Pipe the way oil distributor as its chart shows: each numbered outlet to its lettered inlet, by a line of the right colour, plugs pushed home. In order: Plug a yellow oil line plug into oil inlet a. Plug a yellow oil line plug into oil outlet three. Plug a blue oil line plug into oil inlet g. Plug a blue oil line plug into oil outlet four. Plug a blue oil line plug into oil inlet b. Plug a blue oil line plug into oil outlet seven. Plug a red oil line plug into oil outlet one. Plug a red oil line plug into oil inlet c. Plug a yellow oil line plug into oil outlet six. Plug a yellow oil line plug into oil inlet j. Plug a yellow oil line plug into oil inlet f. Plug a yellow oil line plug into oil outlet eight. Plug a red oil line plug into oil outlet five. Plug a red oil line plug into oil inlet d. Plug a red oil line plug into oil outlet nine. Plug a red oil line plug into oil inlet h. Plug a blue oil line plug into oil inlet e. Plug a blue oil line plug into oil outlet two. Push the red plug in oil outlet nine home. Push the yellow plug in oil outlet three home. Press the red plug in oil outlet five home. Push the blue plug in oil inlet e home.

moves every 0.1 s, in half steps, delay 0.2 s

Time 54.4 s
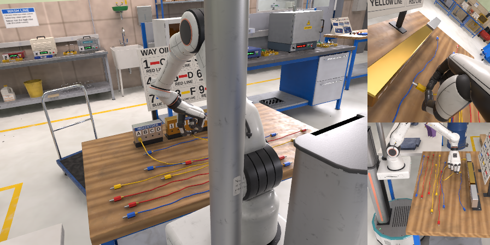C524 R501637516499600501592500540000t524557655i526577657m509564589r485561580l468559572e513517419

R497498507
hold
hold
hold
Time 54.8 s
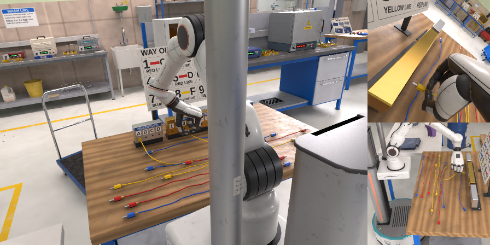C524 R500637518499600502592500540000t524557655i526577657m509564589r485561580l468559572e512518421

hold
hold
R503498498
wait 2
Rt502509495i502491495
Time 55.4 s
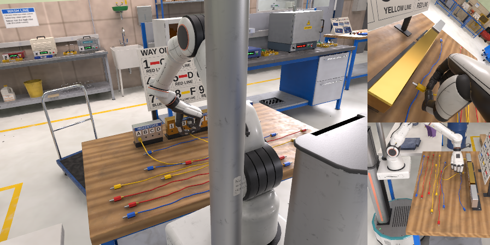C524 R500637518499600503592500540000t524557655i526577657m509564589r485561580l468559572e512518421

hold
hold
R502500503
R501500509
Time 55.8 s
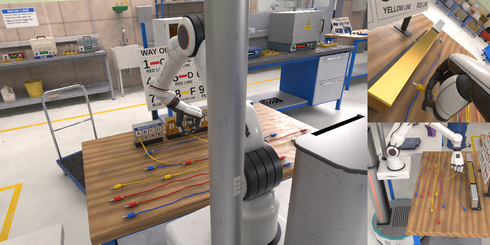C524 R500637518499600503592500540000t524557655i526577657m509564589r485561580l468559572e512518421

R499500513
R495500515
R495498515
R496498509
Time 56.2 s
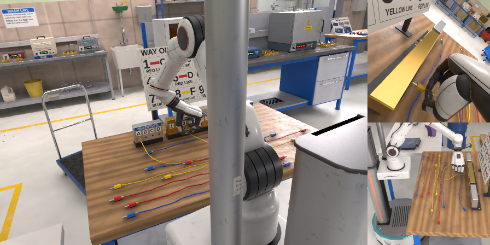C524 R500637521499600502592500540000t524557655i526577657m509564589r485561580l468559572e511520423

R498498504
R498496504
hold
hold
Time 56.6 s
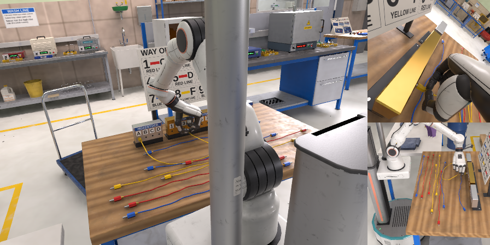C524 R499637522499600502592500540000t523558655i526577657m509564589r485561580l468559572e511521424

R502496496
R504496491
R504496491
R501496494
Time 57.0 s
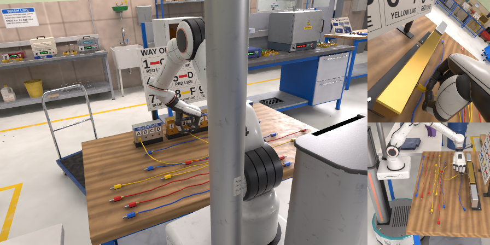C524 R499637522499600503592500540000t524558655i526577657m509564589r485561580l468559572e511520423

hold
R499498503
R499498506
R497498507
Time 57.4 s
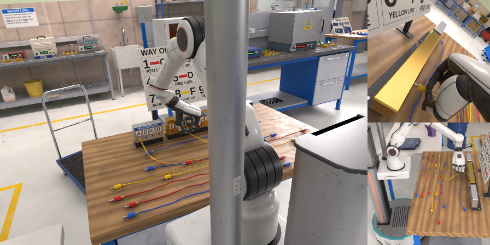C524 R499637521499600503592500540000t524558655i526577657m509564589r485561580l468559572e511520423

hold
hold
R502498499
hold
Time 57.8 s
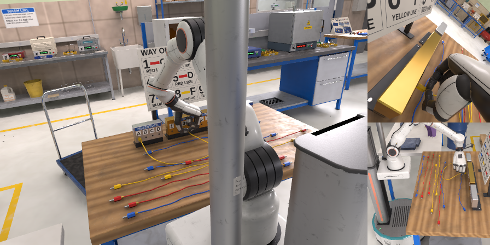C524 R499637523499600502592500540000t524558655i526577657m509564589r485561580l468559572e511520423

hold
R498498501
R496498505
R495498508
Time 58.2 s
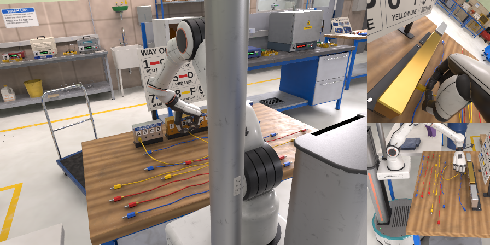C524 R499637523499600503592500540000t524558655i526577657m509564589r485561580l468559572e511521424

R495498510
R494498513
R492498514
R494496513
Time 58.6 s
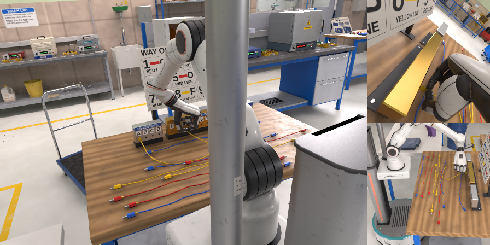C524 R498637525499600502592500540000t523558655i526577657m509564589r485561580l468559572e510522425

R496496512
hold
hold
Rt503507497i501493496
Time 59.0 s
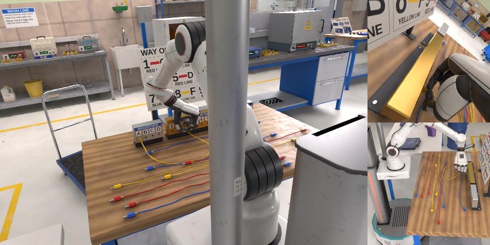C524 R498637525499600502592500539000t523557655i526578657m509564589r485561580l468559572e510523426

Rt501502499i500497499
Rt500499500i500501500
Rt500498500
Rt500497500i500502500
Rt500497500i500503500
Rt500494500i499506499m500499502r500499502l500499502
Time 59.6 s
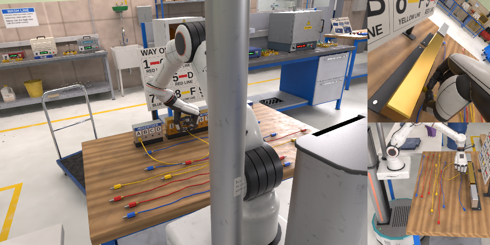C524 R497637526499600502592500540000t522556655i526579658m509564589r485561580l468559572e510523426

Rt501495500i500506499m500501505r500498506
Rt502496500i500503499m500499508r500498505l501497507
Rm500500508r500498509l501499504
Ri500498500m500500508l502498507
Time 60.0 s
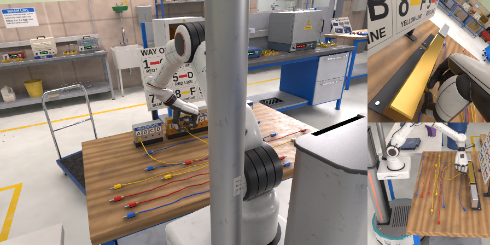C524 R497637527499600503592500540003t523550655i525585657m509564593r486559584l468558574e509523426

R502498496m500500503r500499507l501499506
R503498493i500499500m500500503r500500503
R505496490m500500503r500500502
R511490484l501500501
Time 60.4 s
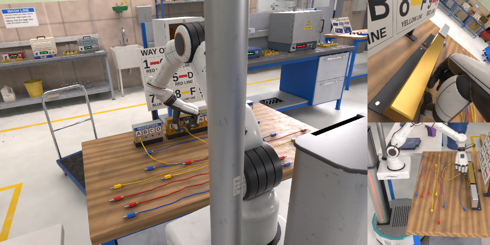C524 R497637527499600503592500540004t524549655i526584657m509563601r486557592l470555583e510523426

R524474478500506500500m500499502
R539462475499514503500m500499502
R548464486499524506500
R554476499499534506500
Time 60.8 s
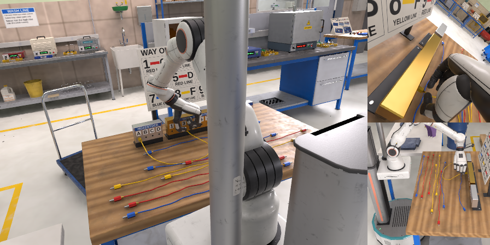C524 R501633523499600503593500537003t524549655i526584657m509563604r486557594l470555584e513519422

R556484510498538504500
R556486514499538506500
R558488518499538506500
R557490516499538506500
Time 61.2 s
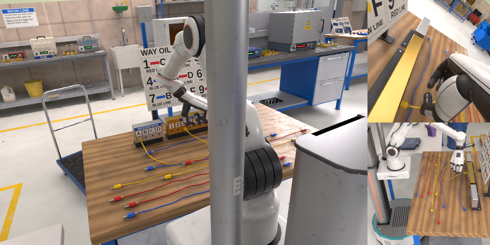C524 R512628523495600503599505512003t524549655i526584657m509562605r486557594l470555584e517520425

R556492517502538506500
R555492520502536506500
R555492520502536506500
R555494520503536505500
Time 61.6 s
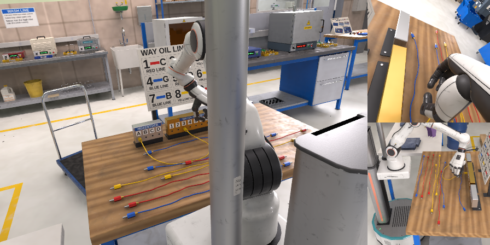C524 R524626527491599506598510483003t524549655i526584657m509562605r486557594l470555584e521524431

R557494519503538505500
R557494519503538505500
R555492520503536505500
R552492519503534505500
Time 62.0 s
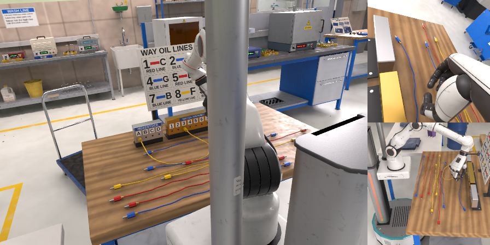C524 R536625532489599511589515456003t524549655i526584657m509562605r486557594l470555584e527529438

R547494515504532502500
R541496512504526502500
R531496511503514501500
R524496508503506501500
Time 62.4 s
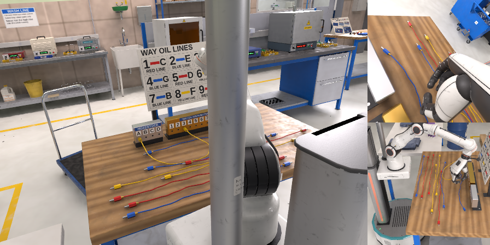C524 R547624537489598516574519435003t524549655i526584657m509562605r486557594l470555584e532535444

R513496501
R505498497500500500500
R499498498
hold
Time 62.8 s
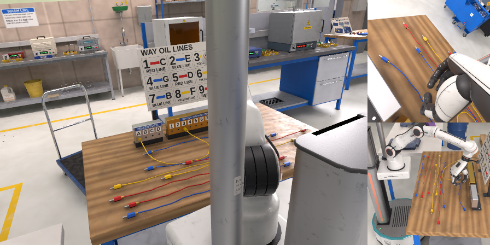C524 R552623539489598518571520432003t524549655i526584657m509562605r486557594l470555584e534536445

hold
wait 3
R498498497
hold
hold
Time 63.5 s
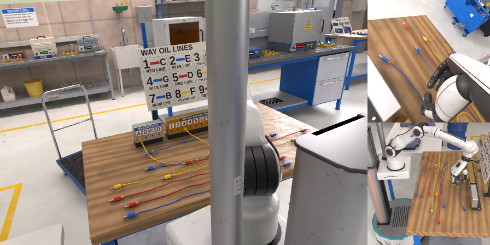C524 R551623539489598517571520432003t524549655i526584657m509562605r486557594l470555584e534536445

hold
B500496500
B498484500
B497468500
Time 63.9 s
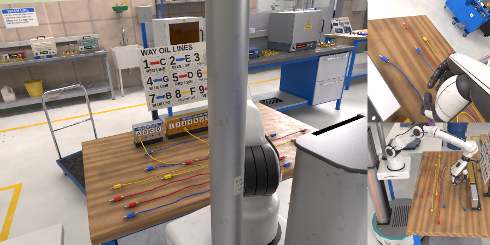C524 R551623539489598517571520432003t524549655i526584657m509562605r486557594l470555584e534536445

B496455500
B495450500
R502498499 B495452500
B496462500
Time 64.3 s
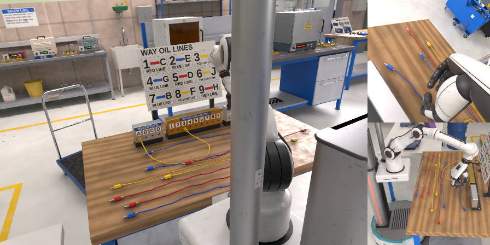C524 R565623545490598517571520432003t524549655i526584657m509562605r486557594l470555584e551536452

B498476500
hold
hold
hold
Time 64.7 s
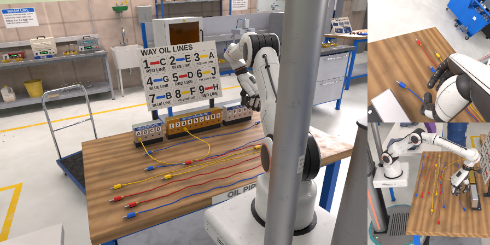C524 R579623550489598517571520432003t524549655i526584657m509562605r486557594l470555584e561536456

hold
hold
hold
hold
